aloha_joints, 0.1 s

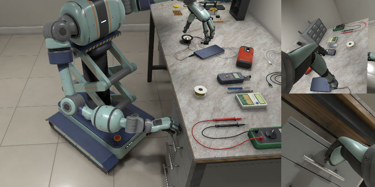R joints 22 16 -21 81 80 -33 -58, 644 -76 62, 47 47 -75, 54 53 66, 6, tips 15 37 124, 21 56 125, 4 59 127, -12 57 121. L joints 106 36 -72 100 73 -97 60, 565 136 457, 0 0 -100, -100 0 0, 96, tips 15 12 123, 21 -106 124, 4 -106 125, -13 -107 122. Torso joints 134. Camera 1011 -787 975, -48 58 -66, 76 64 2
[1.848, 0.633, -1.262, 1.754, 1.281, -1.700, 1.056, 1.00, 0.015, 0.012, 0.123, 0.021, -0.106, 0.124, 0.004, -0.106, 0.125, -0.013, -0.107, 0.122, 0.392, 0.288, -0.370, 1.412, 1.388, -0.568, -1.015, 0.06, 0.015, 0.037, 0.124, 0.021, 0.056, 0.125, 0.004, 0.059, 0.127, -0.012, 0.057, 0.121, 0.134]

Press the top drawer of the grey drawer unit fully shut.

[1.847, 0.633, -1.262, 1.753, 1.281, -1.699, 1.055, 1.00, 0.015, 0.012, 0.123, 0.021, -0.106, 0.124, 0.004, -0.106, 0.125, -0.013, -0.107, 0.122, 0.406, 0.275, -0.374, 1.390, 1.387, -0.565, -1.022, 0.05, 0.015, 0.037, 0.124, 0.021, 0.056, 0.125, 0.004, 0.056, 0.126, -0.012, 0.057, 0.121, 0.134]
